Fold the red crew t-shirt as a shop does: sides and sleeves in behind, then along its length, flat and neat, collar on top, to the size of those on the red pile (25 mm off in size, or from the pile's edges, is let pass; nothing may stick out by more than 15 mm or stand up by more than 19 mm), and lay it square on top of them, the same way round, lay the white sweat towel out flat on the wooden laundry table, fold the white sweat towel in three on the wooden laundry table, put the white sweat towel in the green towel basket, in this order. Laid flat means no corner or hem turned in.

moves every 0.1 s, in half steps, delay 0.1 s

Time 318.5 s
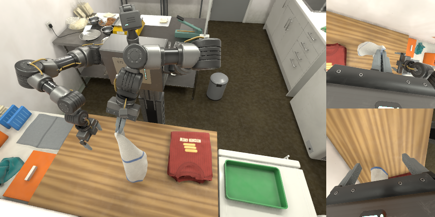C552 R399707359505600499522499597110e348620394 L450643334468587462406475523003e532588375

R503500497493498472500
R503502497493500466500
R504502495492500463500
R502502494491500461500
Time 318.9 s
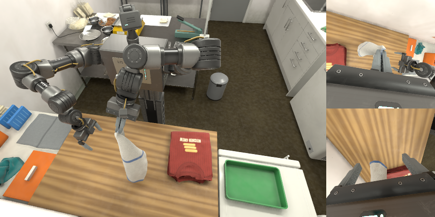C552 R400707358523597496522499598110e337625399 L450643334468587462406475523003e532588375

R504502495491498461500
R504502495492498459500
R506500494492498459500
R506502494491500461500e448556543
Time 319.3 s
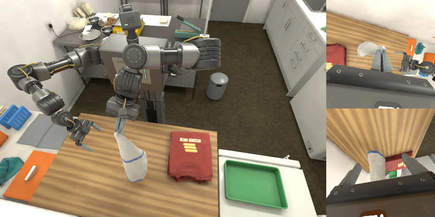C552 R400708357548587491520499598110e324636407 L450643334468587462406475524003e532588375

R506502496491498461500e455552541
R504502495491498461500
R504502495492498459500
R504500495492500459500
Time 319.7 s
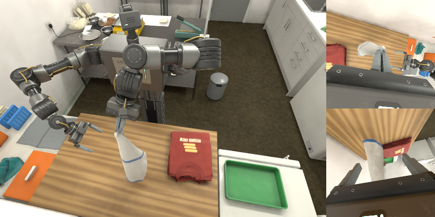C552 R401708356570570487519499598110e315647415 L450643334468587463406475523003e532588375

R504502495493500461500
R506500496492500463500
R506500496493500468500
R505500498495500473500 L502500501499498502500
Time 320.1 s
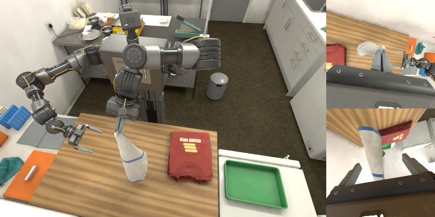C552 R402708354586549484519500598110e311659421 L450643334468587462406475523003e532588375

R503502497495498479500
R503502499495498483500
R503500499498500489500 L500500500500500500500
hold
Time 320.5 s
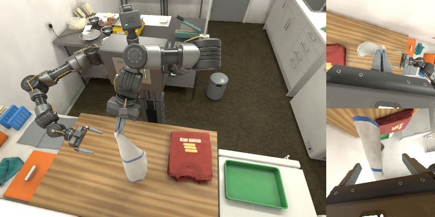C552 R403708354593534483518500598110e310667423 L450643334467587462406475523003e532588375

R500500500
hold
hold
hold
R501502503499504497500 L499498502
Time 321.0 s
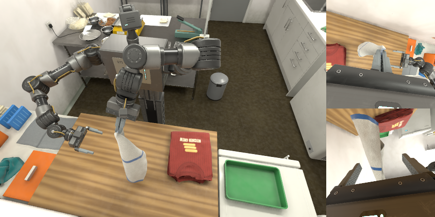C552 R403709354593531483518500598110e310668424 L450643334468587462406475523003e532588375

R502506507499508497500 L496496501502498501500
R502512511499512497500 L491494501501496503500
R503514516499516497495 L489492502503494503500
R504518518499522497500 L486492503502492505500
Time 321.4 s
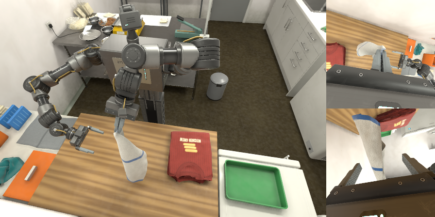C552 R403710355593530477524500597110e309670427 L449643334467587462406474521003e531588375

R507522522499526497492 L482490502504490506500
R508528524498530495500 L480490501504488506500
R510530525496534494497e488532545 L478488501506488506500
R508530524498536495500e493538542 L476488502506488506500
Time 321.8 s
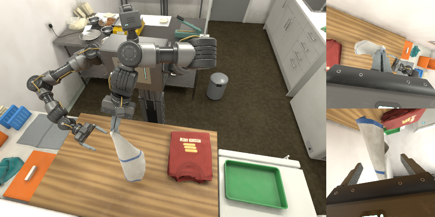C552 R405715359587527460541501591099e306675434 L445641334467587462406470514003e528587375

R509528522498536495497e499542538 L476486502506488506500
R510528520498536495500 L476486502504486506500
R510528519496538494500 L476486502504486506500
R512526515496538494500 L478488503504488506500
